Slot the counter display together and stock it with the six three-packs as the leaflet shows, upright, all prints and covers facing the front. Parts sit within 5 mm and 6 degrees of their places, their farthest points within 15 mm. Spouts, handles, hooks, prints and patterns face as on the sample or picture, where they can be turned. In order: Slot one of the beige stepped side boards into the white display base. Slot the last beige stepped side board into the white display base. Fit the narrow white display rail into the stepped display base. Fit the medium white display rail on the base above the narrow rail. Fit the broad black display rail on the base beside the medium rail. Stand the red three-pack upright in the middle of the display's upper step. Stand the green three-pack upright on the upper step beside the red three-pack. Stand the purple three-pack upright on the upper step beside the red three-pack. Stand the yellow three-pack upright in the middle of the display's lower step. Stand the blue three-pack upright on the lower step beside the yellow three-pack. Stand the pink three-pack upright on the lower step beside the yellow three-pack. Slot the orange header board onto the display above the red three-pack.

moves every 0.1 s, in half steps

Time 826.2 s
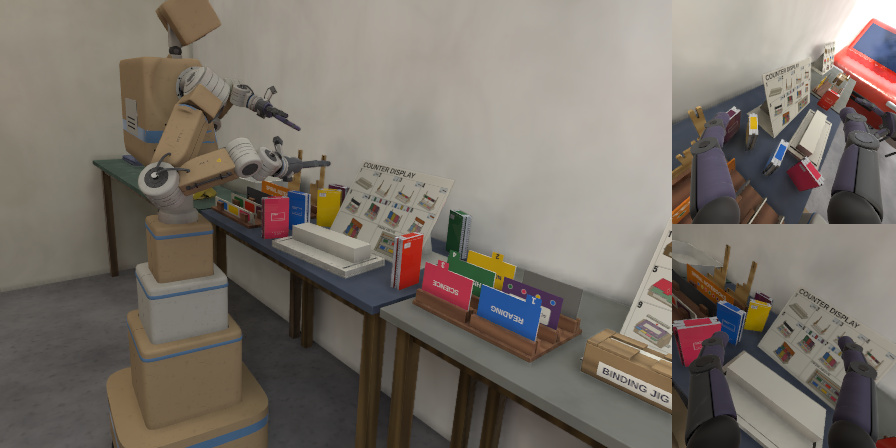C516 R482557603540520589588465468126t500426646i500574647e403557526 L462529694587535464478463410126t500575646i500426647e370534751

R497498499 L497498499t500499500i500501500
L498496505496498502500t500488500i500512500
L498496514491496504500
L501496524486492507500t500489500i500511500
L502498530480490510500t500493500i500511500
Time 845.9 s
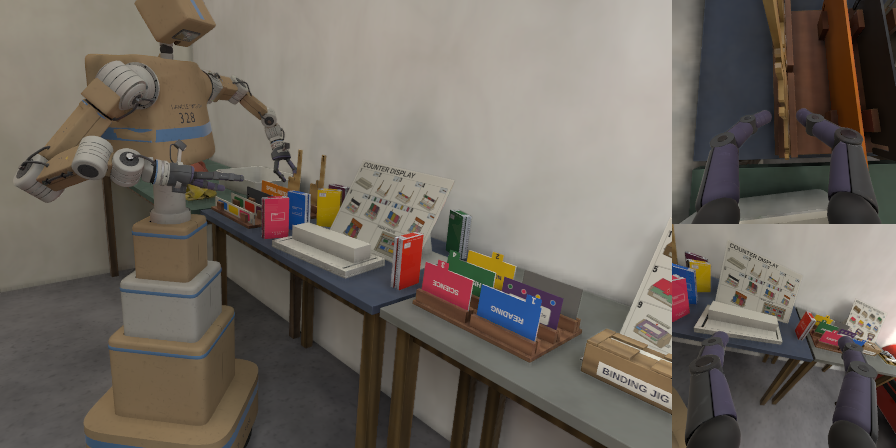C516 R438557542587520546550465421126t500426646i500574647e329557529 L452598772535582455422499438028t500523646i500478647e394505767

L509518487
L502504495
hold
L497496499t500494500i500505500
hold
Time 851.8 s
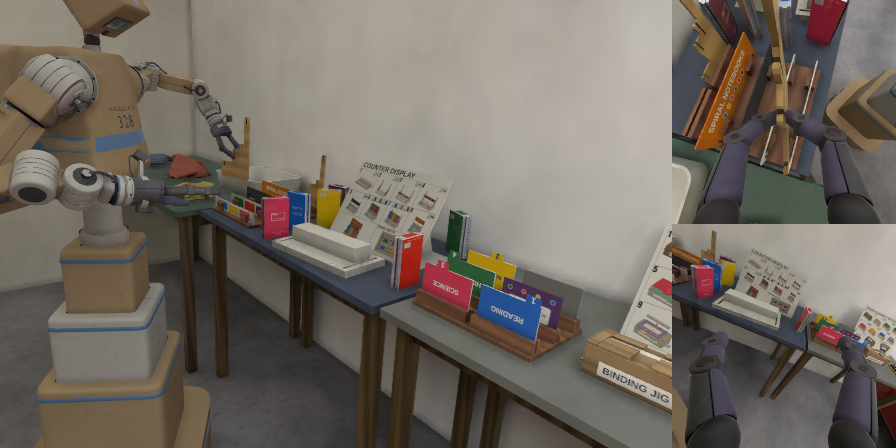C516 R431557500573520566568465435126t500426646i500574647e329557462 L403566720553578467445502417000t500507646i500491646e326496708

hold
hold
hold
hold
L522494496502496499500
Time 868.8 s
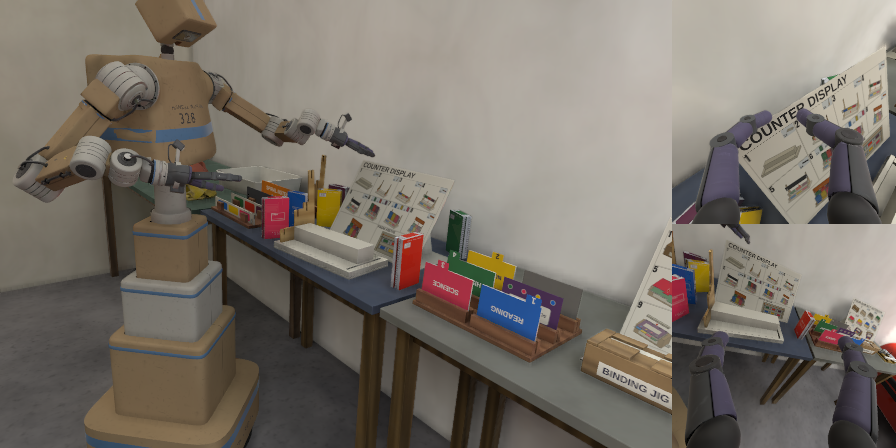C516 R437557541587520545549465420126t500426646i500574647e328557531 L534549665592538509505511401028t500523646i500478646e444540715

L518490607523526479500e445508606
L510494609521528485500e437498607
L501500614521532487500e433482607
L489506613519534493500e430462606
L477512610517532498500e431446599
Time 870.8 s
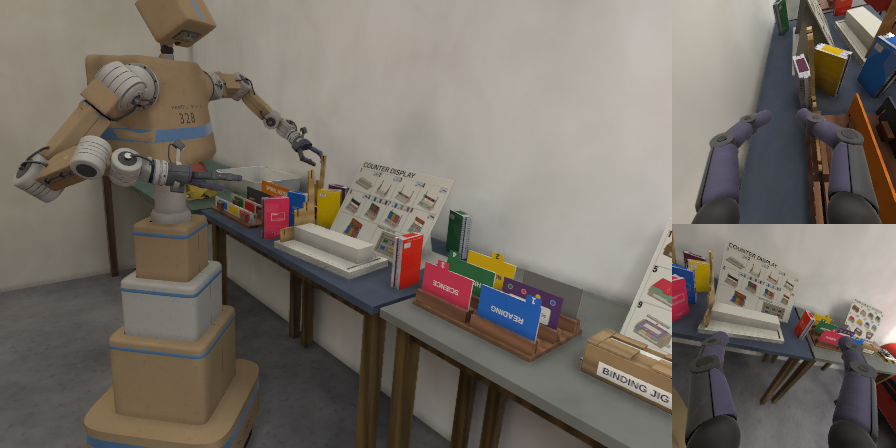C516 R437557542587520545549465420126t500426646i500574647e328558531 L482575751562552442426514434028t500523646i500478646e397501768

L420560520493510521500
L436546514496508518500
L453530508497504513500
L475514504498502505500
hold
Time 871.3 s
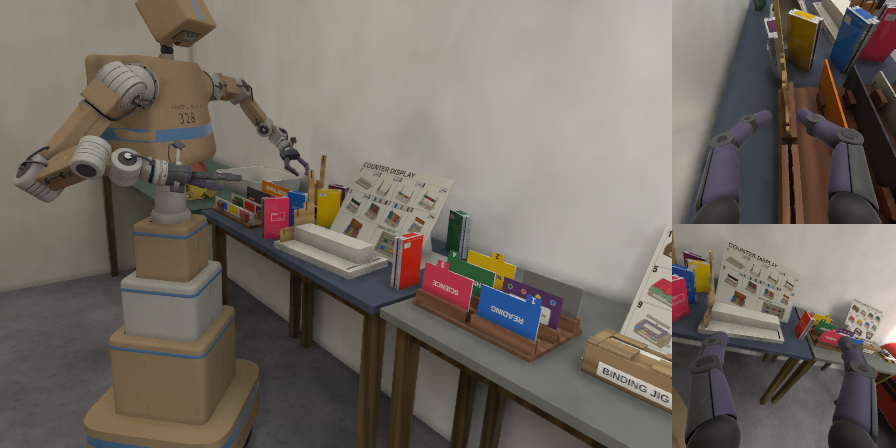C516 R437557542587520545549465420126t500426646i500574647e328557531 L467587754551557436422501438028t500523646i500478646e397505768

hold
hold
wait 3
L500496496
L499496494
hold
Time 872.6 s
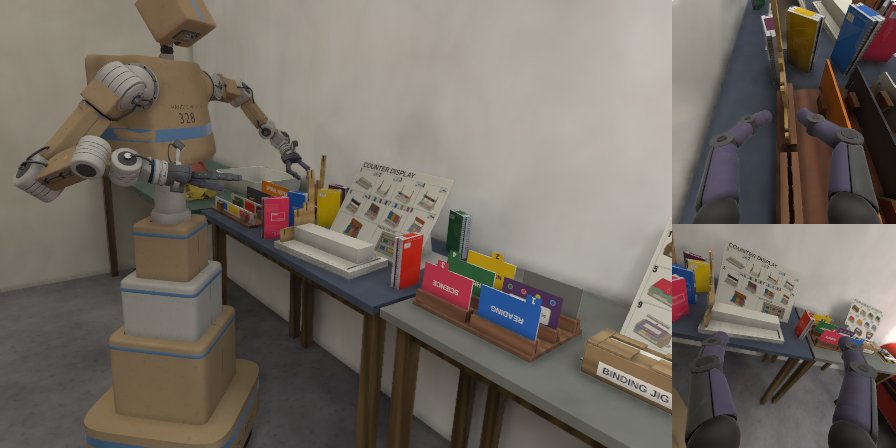C516 R437557542587520545549465420126t500426646i500574647e328557531 L470590750551557436422500438028t500523646i500478646e398507767

L533536454
L531534455
L530530461
L525526465
L521522470
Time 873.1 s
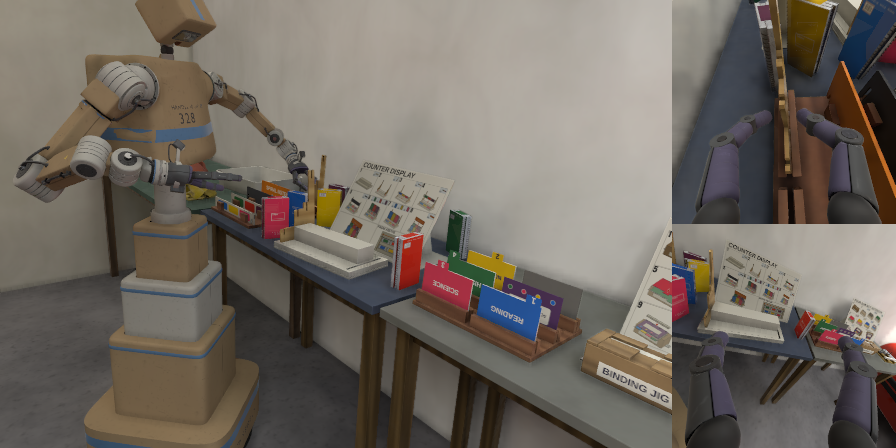C516 R437557542587520545549465420126t500426646i500574647e328557531 L479600740550557435421499438028t500523646i500478646e402518765

L513512480
hold
hold
Lt500495500i500504500
hold
Lt500495500
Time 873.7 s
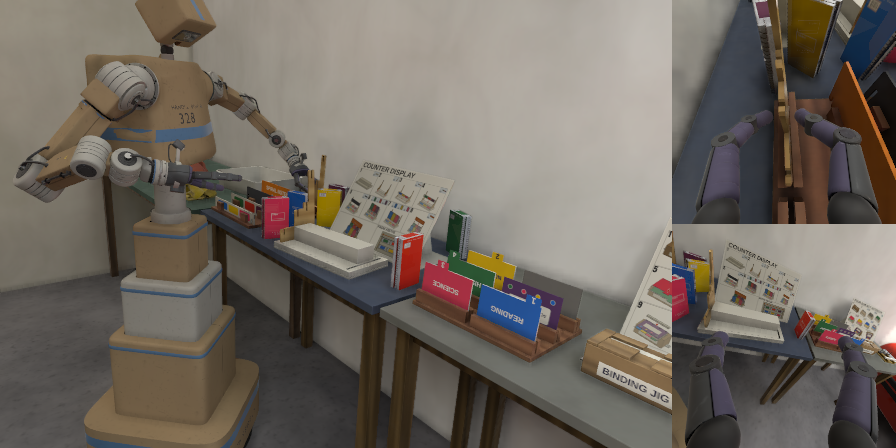C516 R437557542587520545549465420126t500426646i500574647e328557531 L480601738550557436422499438023t500519646i500480646e403520764

Lt500495500i500504500
Lt500495500i500504500
Lt500495500i500504500
Lt500495500i500504500
Lt500495500i500504500
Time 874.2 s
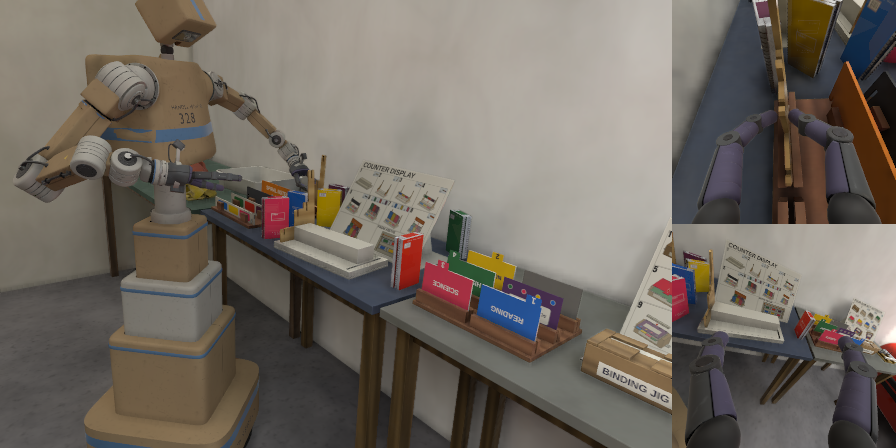C516 R437557542587520545549465420126t500426646i500574647e328557531 L480601738550557436422499438011t500512646i500485646e403520764

Lt500495500i500504500
Lt500500499i500504500
Lt500501499i500504500
Li500504500
Li500505500
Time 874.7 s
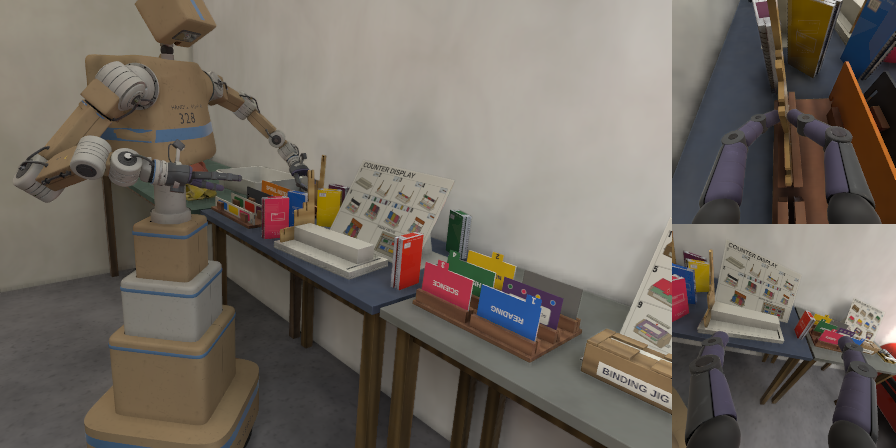C516 R437557542587520545549465420126t500426646i500574647e328557531 L480601738550557436422499438005t500512646i500490646e403520764

Li500501500
Lt500487494i500517491
Lt500475486i500533478
Lt500468479i500542466
hold
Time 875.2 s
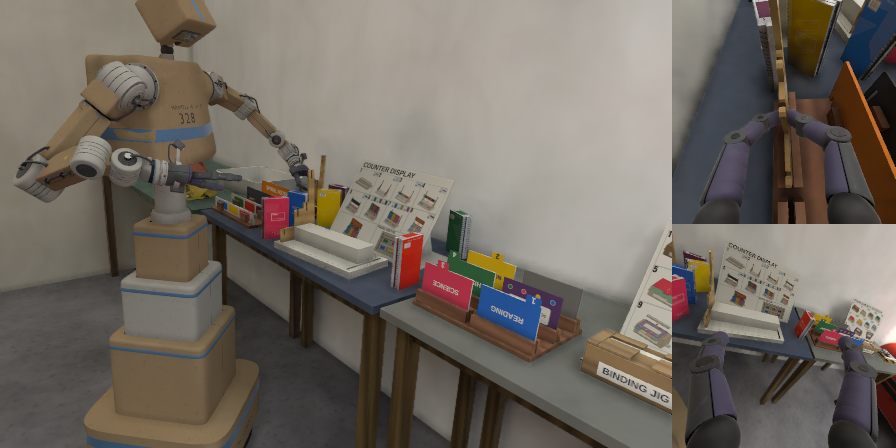C516 R437557542587520545549465420126t500426646i500574647e328557531 L480601738550557436422499438000t500509644i500493645e403520764

Lt500470481
Lt500471481
hold
L496494497
L496476497
L499458498
L497448499
L496452497
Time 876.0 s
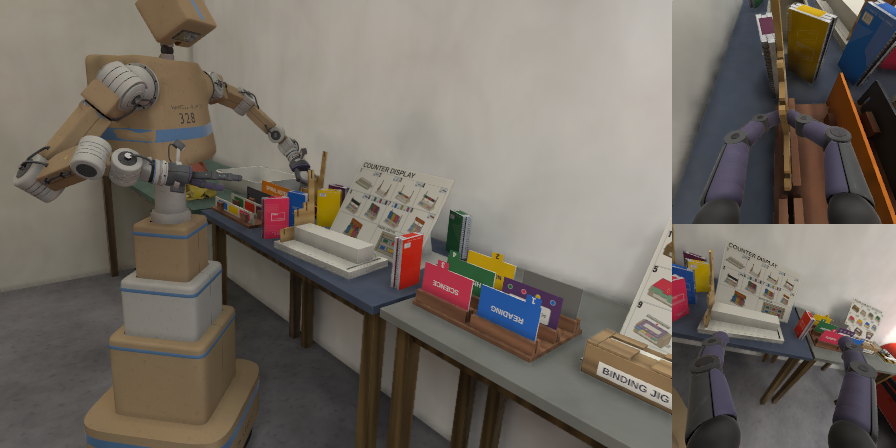C516 R437557542587520545549465420126t500426646i500574647e328558531 L480594738551558436422499438000t500509644i500493645e401514766

L496470497
L499486498
hold
hold
L500478504501500497500
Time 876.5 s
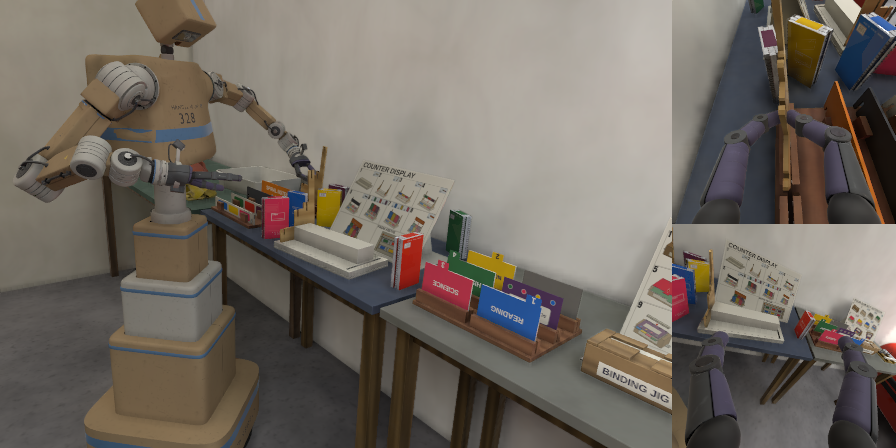C516 R437557542587520545549465420126t500426646i500574647e328558531 L480591738550558436422499438000t500509644i500493645e401512766

L505456511502500495500
L510436515502500495500
L514420520504500494500
L517414521503500492500
L518408522503500492500
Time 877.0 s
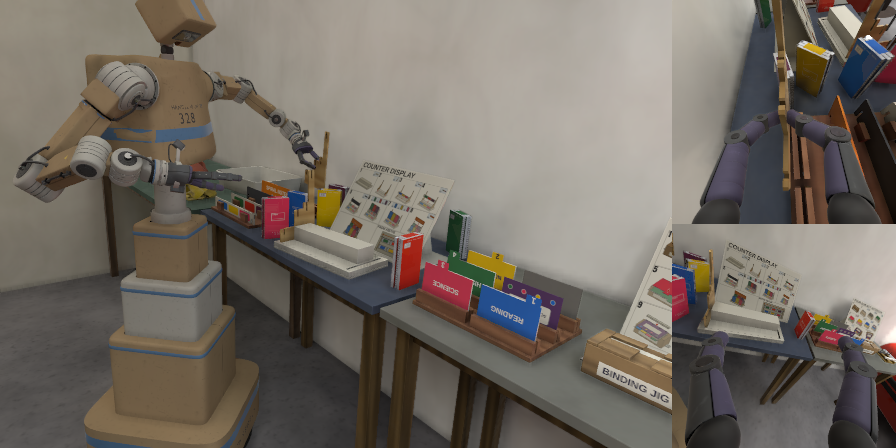C516 R437557542587520545549465420126t500426646i500574647e328557531 L483575743554556437422505438000t500509644i500493645e398502768

L514412520503500492500
L512418519503500492500
L507434514503500492500
L505450511
L502472504501500497500
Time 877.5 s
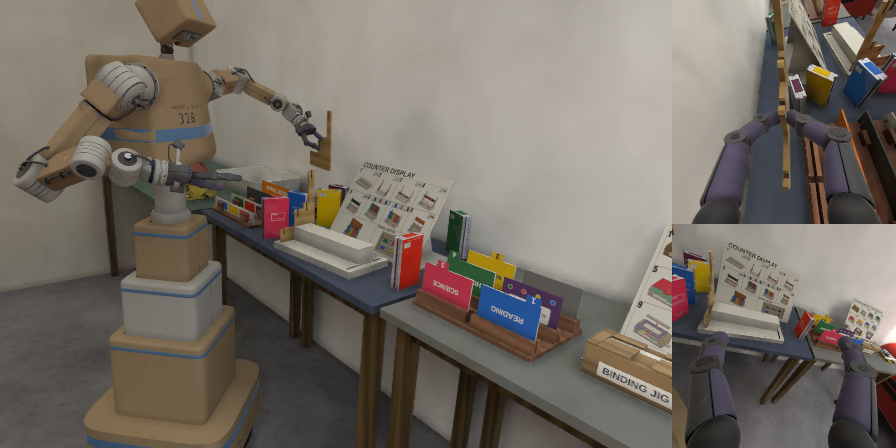C516 R437557542587520545549465420126t500426646i500574647e328558531 L487556747557555439422511438000t500509644i500493645e395494768

L500486500
hold
hold
hold
B501496502
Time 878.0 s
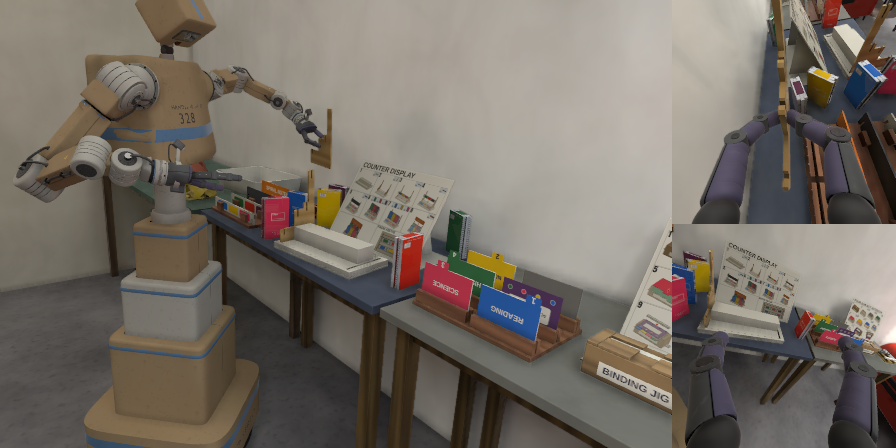C516 R437557542587520545549465420126t500426646i500574647e328558531 L487555748557554439423512438000t500509644i500493645e395493768

B503489506
B505482510
B508474515
B510466519
B512459523
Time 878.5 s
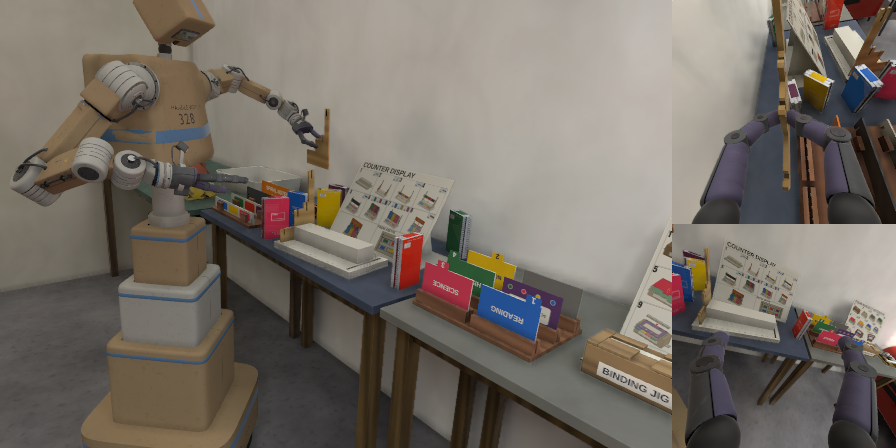C516 R443557534585520548552465422126t500426646i500574647e334557518 L484555742560554441425512435000t500509644i500493645e390493757

B514453526
B516449529
B517444532
B519438535
B520435537
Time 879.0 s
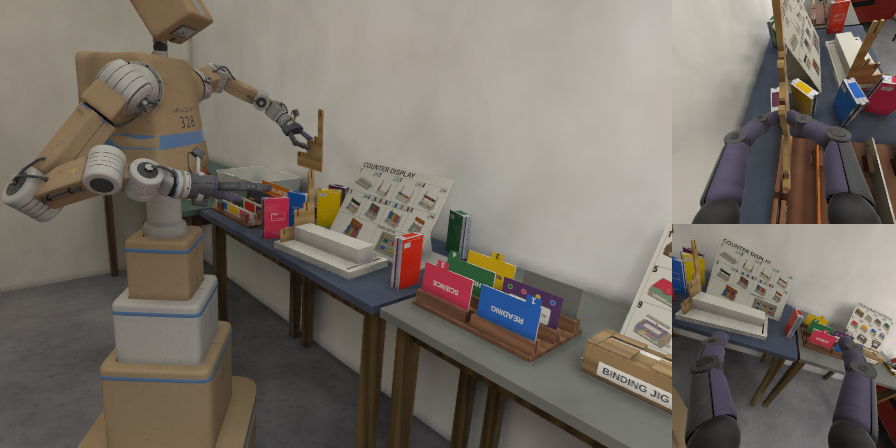C516 R458557513580520557560465428126t500426646i500574647e352557486 L476555725566554448433512427000t500509644i500493645e382493730

B522432539
B522430540
B522429540
B522431539
B522432538
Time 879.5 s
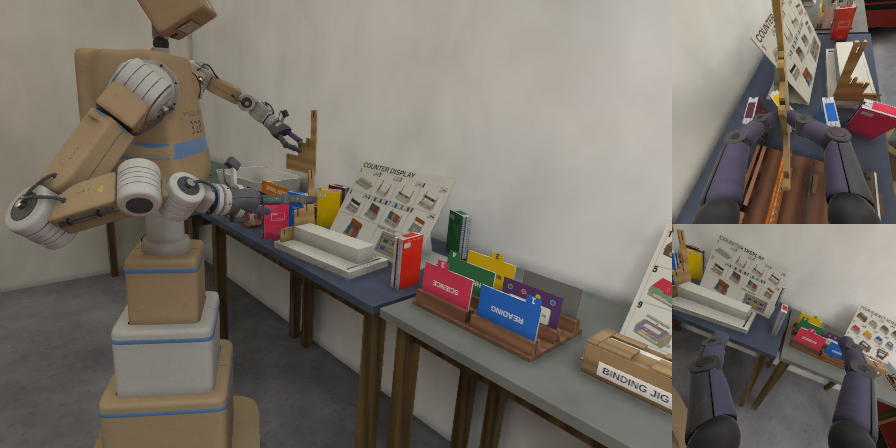C516 R482557489570520568570465438126t500426646i500574647e381557447 L469555701573554458444512418000t500509644i500493645e375493693

B521432539
B520434537
L498496496 B519439535
B518443532
B515449529
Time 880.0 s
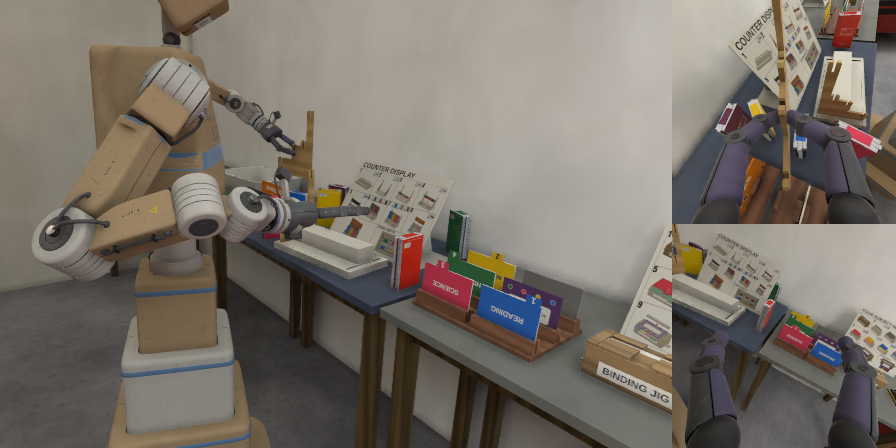C516 R507557471561520577578465448126t500426646i500574647e412557416 L466555679578554468456512411000t500509644i500493645e374493659

Lt500472482i500542466 B514454526
B512460523
B510467519
B507475514
B505483509
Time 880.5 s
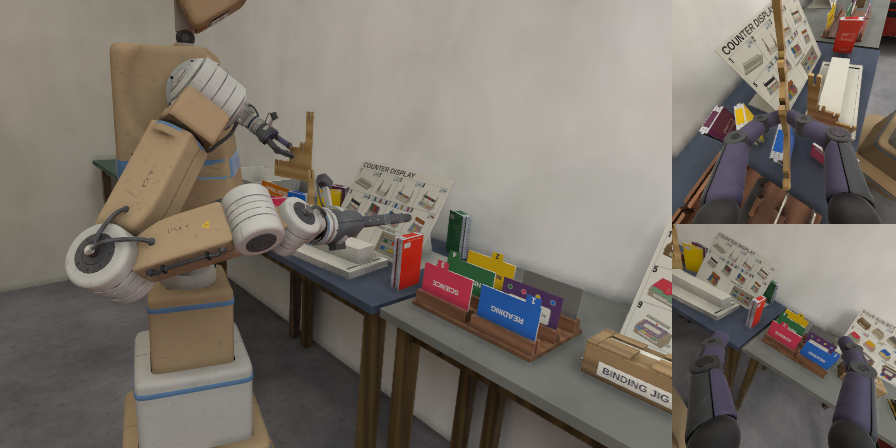C516 R523558462554520581582465454126t500426646i500574647e432557399 L466555666580555475463512408000t500509644i500493645e375493639

B503490505
hold
hold
hold
hold
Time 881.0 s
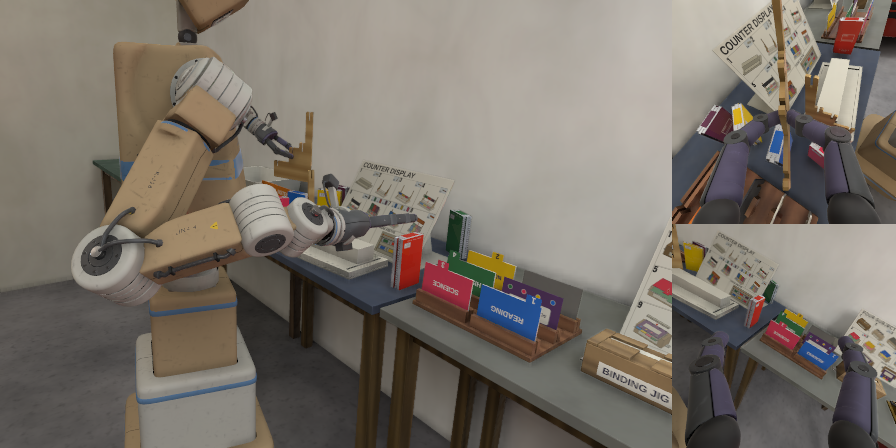C516 R524557461554520582582465455126t500426646i500574647e435557397 L465555665580554475463512408000t500509644i500493645e376493636

hold
L519492484504500498500
L542488472504500496500
L565484461505498493500
L582480454507496492500
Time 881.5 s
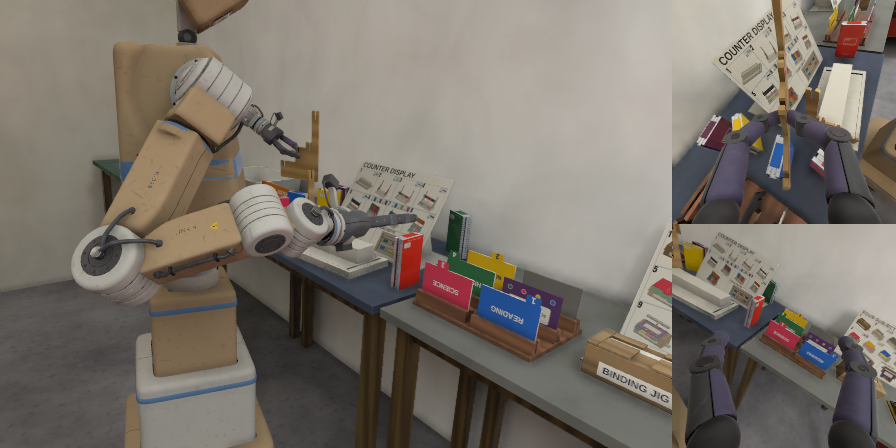C516 R524557461554520582582465455126t500426646i500574647e435557397 L474554660582553477464515408000t500509644i500493645e376495637

L592478452511494490500
L594478451510492488500
L594482446509490487500
L593486445509490487500
L587496437507488487500
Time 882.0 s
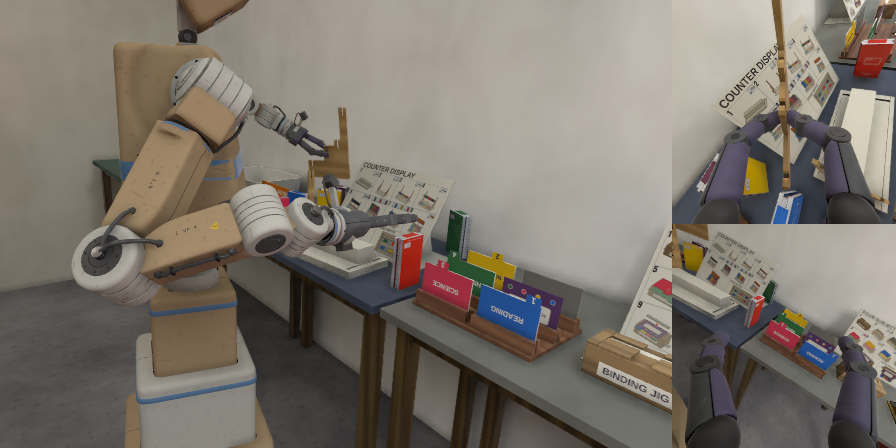C516 R524557461554520582582465455126t500426646i500574647e435557397 L499550648588546487473526407000t500509644i500493645e384508640

L584504427504486489500
L573514419502482490500
L564522412499480489500
L556526407496476491500
L555528403492470493500
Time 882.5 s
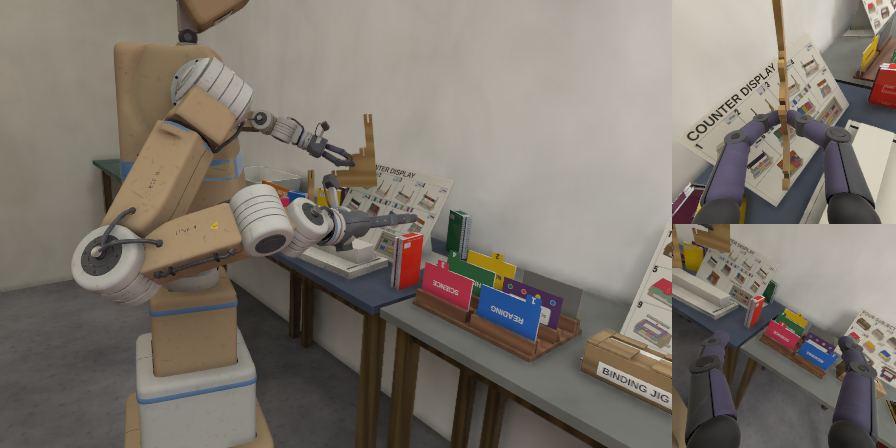C516 R524557461554520582582465455126t500426646i500574647e435557397 L518555627592538502491528404000t500509644i500493645e398528637

L551524405490466494500
L545518411487464497500e582590441
L538514414485464501500e585576433
L533512414484464504500e596558428
L528518421483466506500e608522439
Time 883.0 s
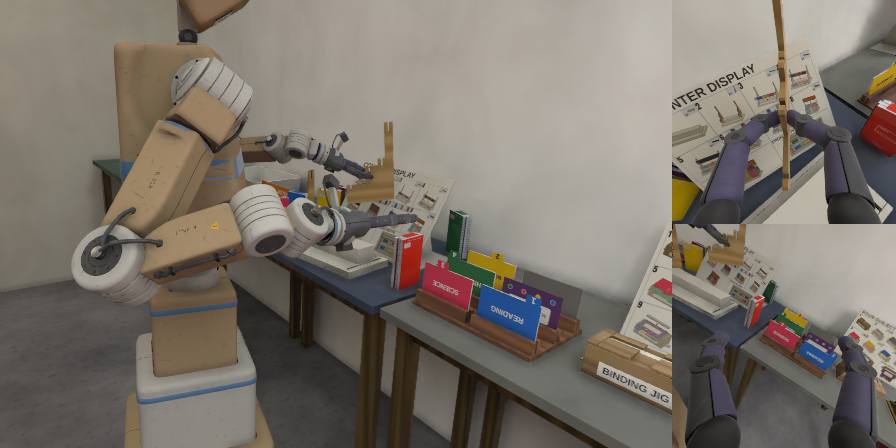C516 R525557461554520582582465455126t500426646i500574647e435557398 L530560605588539526522516404000t500509644i500493645e421550621

L524528432484466508500e626478457
L522542442484466508500e632448461
L519550453487464509500
L507556452490462507500
L495560449492462506500
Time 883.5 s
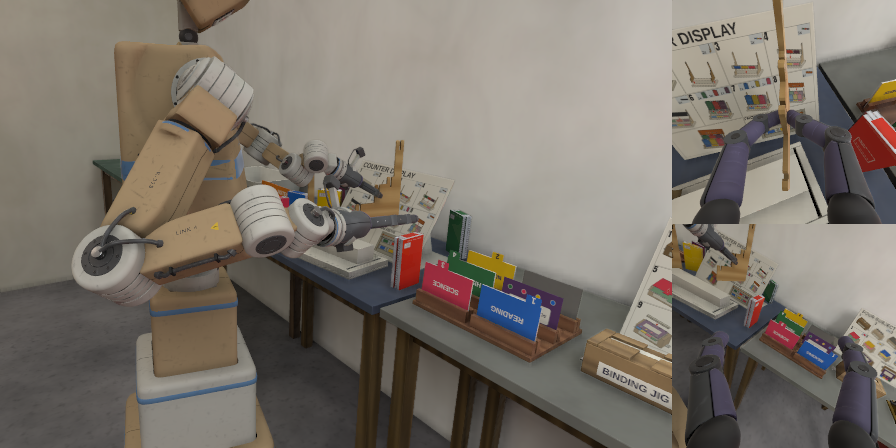C516 R525557461554520582582465455126t500426646i500574647e434557398 L536572589574550546549506413000t500509644i500493645e451540608

L481558445494462505500
L470550445496466504500
L466534454497472504500
L471520470499480503500
L480510483499488503500
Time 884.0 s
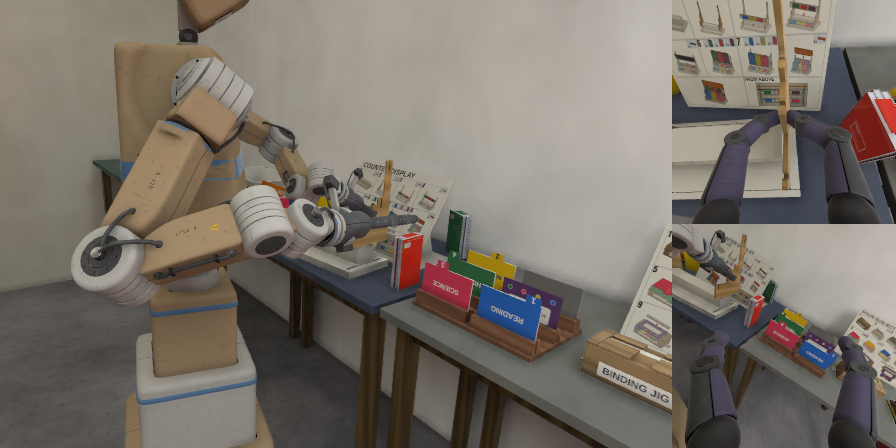C516 R525557461554520582582465455126t500426646i500574647e434557398 L530584577558553562571505430000t500509644i500493645e463538589

hold
hold
hold
hold
hold
hold
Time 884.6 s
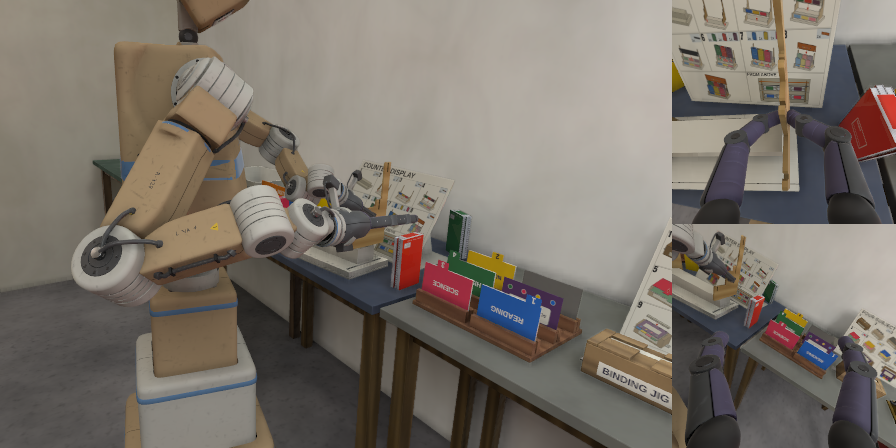C516 R525557461554520582582465455126t500426646i500574647e434557398 L529584576556554563573506431000t500509644i500493645e464538588

L495498503
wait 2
Lt500472483i500542465
hold
L496500502
L497514504501500497500
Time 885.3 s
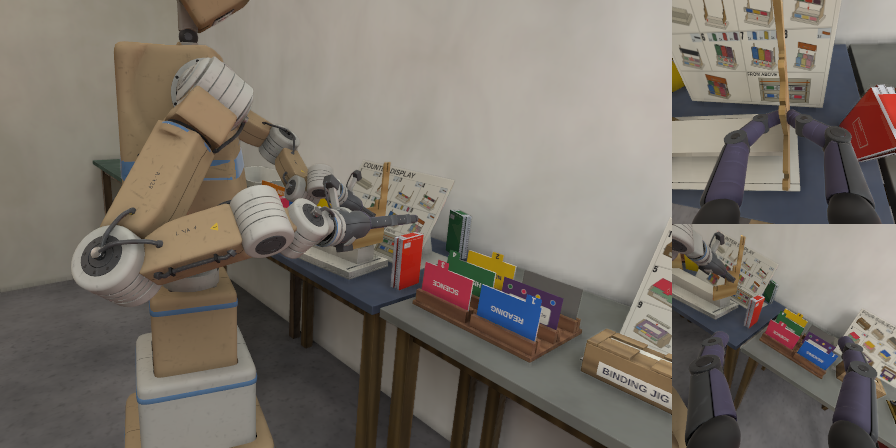C516 R525557461554520582582465455126t500426646i500574647e434557398 L529585577556554563573506431000t500509644i500493645e463538588

L497530504503498496500
L497540504503498496500
L495544503
L494538505501500497500
L494532505
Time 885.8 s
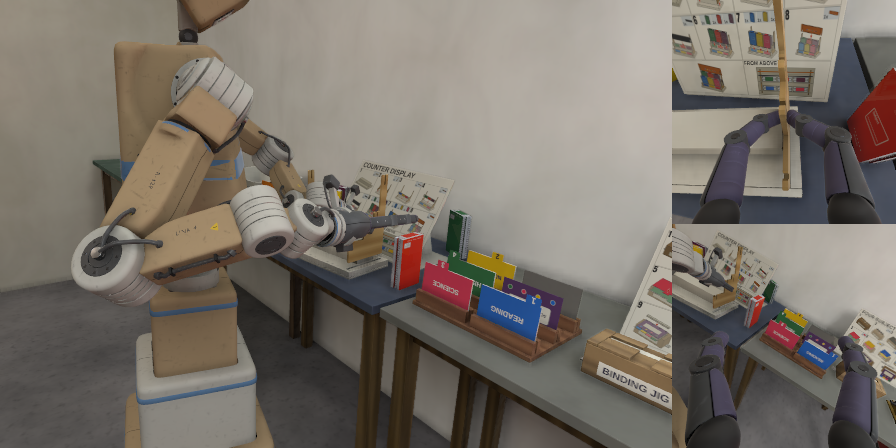C516 R525557461554520582582465455126t500426646i500574647e434557398 L528595578556551565574505433000t500509644i500493645e459546584

L495518503
hold
hold
L498496501
hold
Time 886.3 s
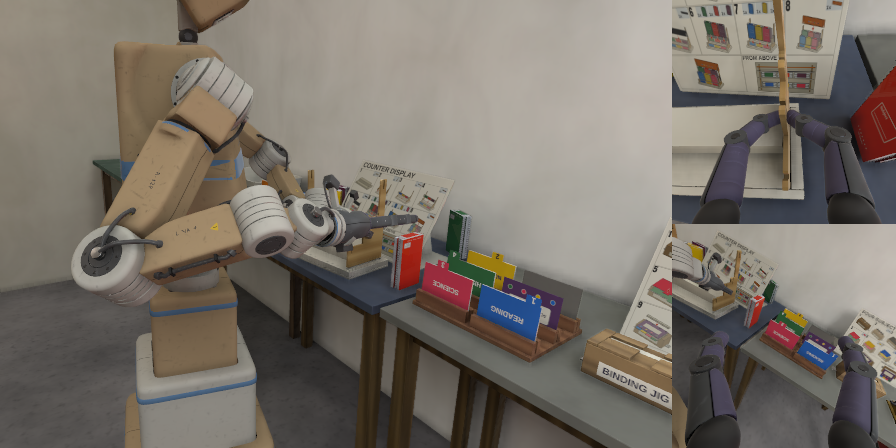C516 R525557461554520582582465455126t500426646i500574647e434557398 L528598578556551565573505432000t500509644i500493645e458548583

hold
hold
L497500499
L497502499
L497504499
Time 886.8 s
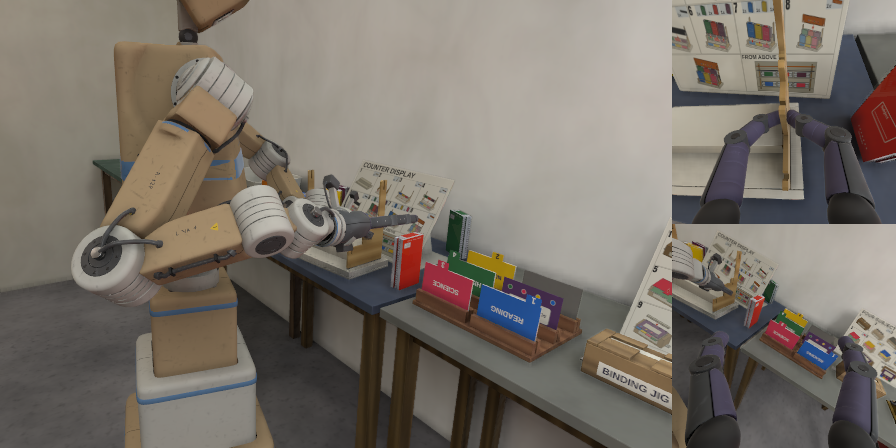C516 R525557461554520582582465455126t500426646i500574647e434557398 L528598578556551565574505432000t500509644i500493645e457548583

L496504502497500499500
L496506502
L496506500500500500500
L497504499
L498504501
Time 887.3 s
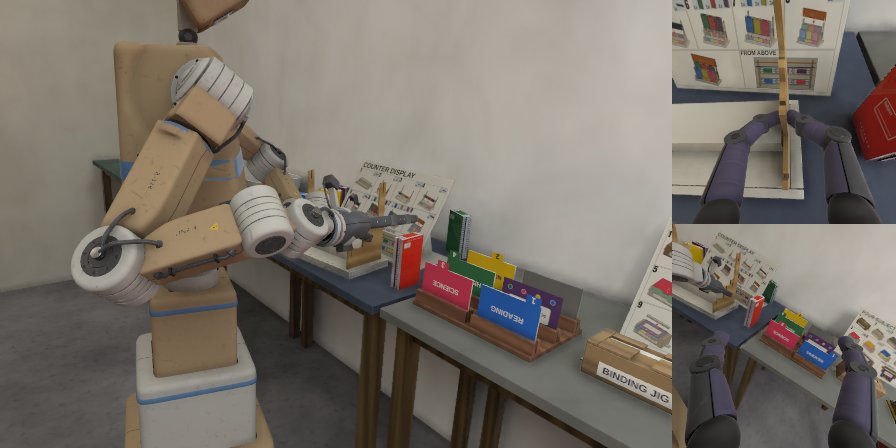C516 R525557461554520582582465455126t500426646i500574647e434557398 L528600578556551565574505433000t500509644i500493645e456550582

L496506502
L496506502
L496506502
L498506501
L498508501
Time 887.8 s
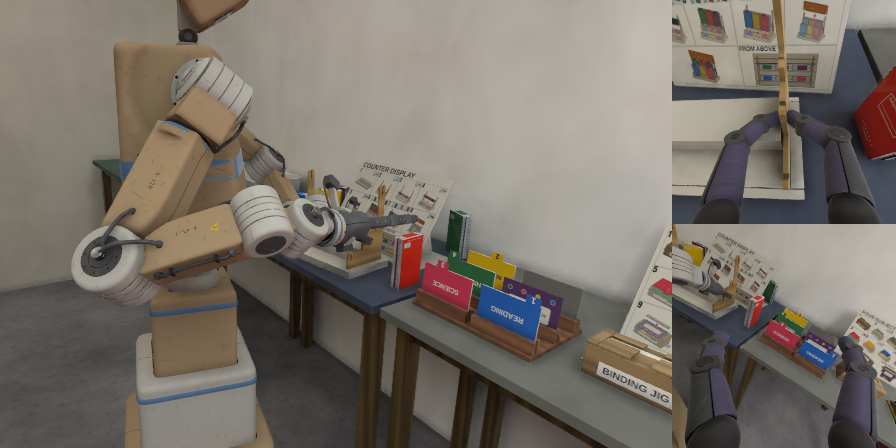C516 R525557461554520582582465455126t500426646i500574647e434557398 L528603578556551565574504433000t500509644i500493645e455551581

L496508502
L496508500
L496512500
L496514500
L495516503t500471481i500541467e489516487
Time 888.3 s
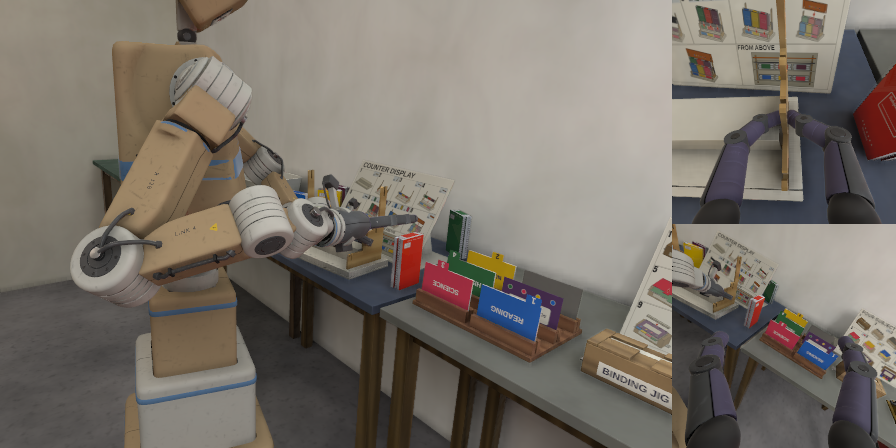C516 R524557461554520582582465455126t500426646i500574647e435557398 L528603577557551565574504432000t500509644i500493645e454552580

L493516504
hold
hold
L496506502500500500500t500478487i500534478
L498500501t500492496i500513494
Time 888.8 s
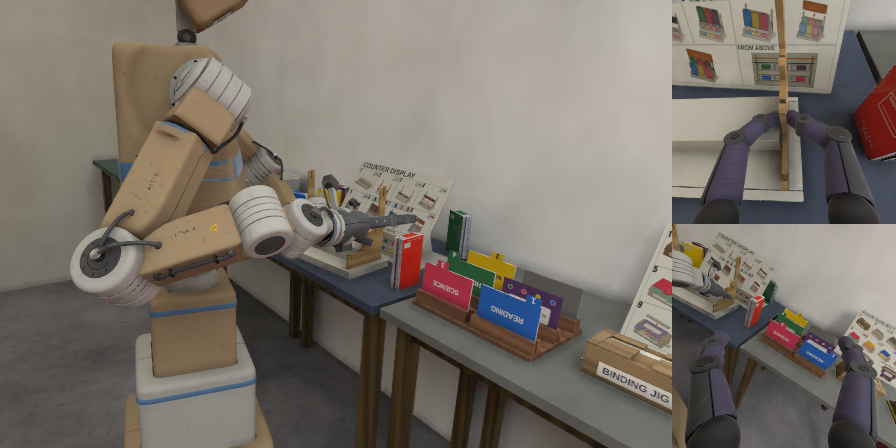C516 R524557461554520582582465455126t500426646i500574647e435558398 L528603577557550565574503432000t500508644i500493645e454553579

L498498501t500501500i500499500
L496500502t500503500i500497500
Lt500503500
hold
L496494500i500499500
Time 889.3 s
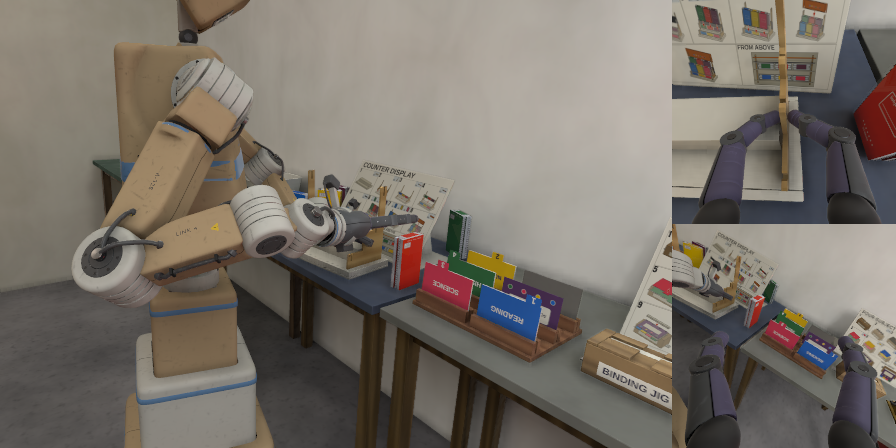C516 R525557461554520582582465455126t500426646i500574647e435558397 L528604578557551565574504432006t500512644i500490645e454553579

L489480492t500499500
L485466483t500501501i500496501
L480460479t500502501
L478458478t500508501i500492500
L482458487500504500500t500508501i500492500e530452521
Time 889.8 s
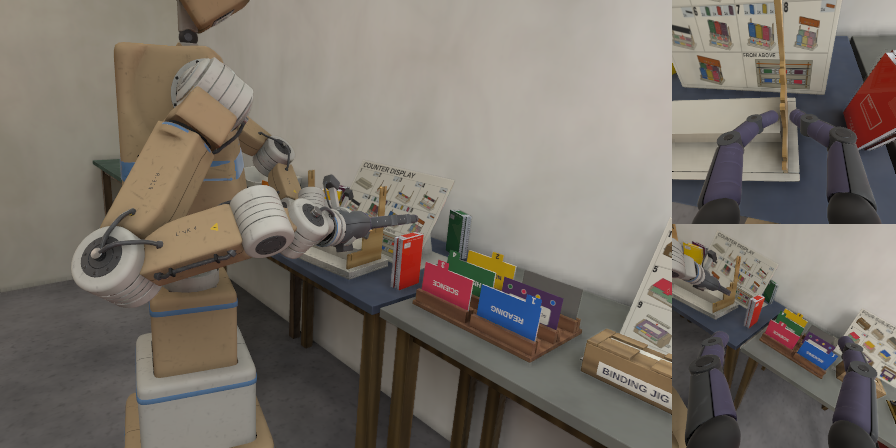C516 R525557461554520582582465455126t500426646i500574647e435558397 L524595573558551564573503432016t500516645i500484646e461545580

L489460496498508501500e519458538
L501464515496518502500t500503501i500496501
L513468530495526503500
L513466534495528503500t500501500
L506466530496528500500
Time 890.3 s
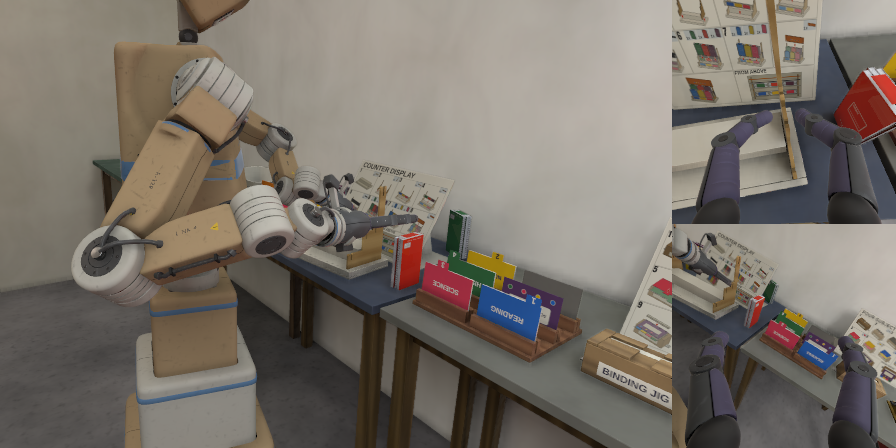C516 R525557461554520582582465455126t500426646i500574647e434557398 L526587577568554550558502419026t500521646i500479647e461538596

L501468524497524499500
L497474517499516498500
L497484508501508497500
hold
hold
